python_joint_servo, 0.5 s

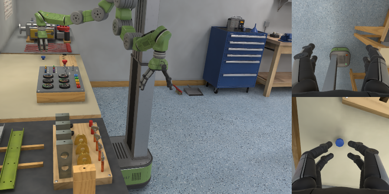R joints 29 31 32 29 143 113 8, 565 -469 83, -2 1 -100, -27 96 2, 39, tips 18 -28 147, 18 27 147, -18 27 147, -18 -27 147. L joints 100 -6 67 52 61 -149 140, 5 631 169, 0 0 -100, 100 -3 0, 126, tips 18 74 147, 18 -74 147, -18 -74 147, -18 74 147. Torso joints 825. Base. Camera 486 1888 647, -30 -88 -37, -95 29 9
right.servo_j([0.514, 0.541, 0.560, 0.499, 2.495, 1.978, 0.137])
right.gripper.move(0.039)
right.move_thumb(0.018, -0.028, 0.147)
right.move_index(0.018, 0.027, 0.147)
right.move_middle(-0.018, 0.027, 0.147)
right.move_ring(-0.018, -0.027, 0.147)
left.servo_j([1.749, -0.106, 1.166, 0.916, 1.071, -2.603, 2.436])
left.gripper.move(0.126)
left.move_thumb(0.018, 0.074, 0.147)
left.move_index(0.018, -0.074, 0.147)
left.move_middle(-0.018, -0.074, 0.147)
left.move_ring(-0.018, 0.074, 0.147)
torso.move(0.825)
base.move(0.000, 0.000, 0.000)

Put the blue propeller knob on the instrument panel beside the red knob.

right.servo_j([0.511, 0.559, 0.488, 0.502, 2.538, 1.883, 0.162])
right.move_ring(-0.018, -0.028, 0.147)
left.servo_j([1.748, -0.107, 1.166, 0.918, 1.070, -2.603, 2.435])
